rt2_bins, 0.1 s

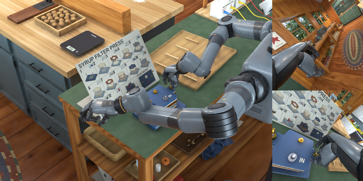R 482 23 135, 0 0 -100, 91 -41 0, 28, tips 17 22 124, 26 78 125, 6 56 118, -13 40 66. L 539 507 266, 37 24 -90, -78 -45 -44, 46, tips 17 -15 124, 26 -78 125, 6 -78 125, -13 -40 67. Base. Camera -219 1238 1294, 46 -61 -65, -81 -58 -3

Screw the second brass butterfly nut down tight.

0 127 130 128 128 128 128 136 127 129 128 128 127 128 128 132 129 128 128 128 127 130 128 128 127 128 132 128 128 128 128 128 128 128 128 128 128 128 128 128 128 128
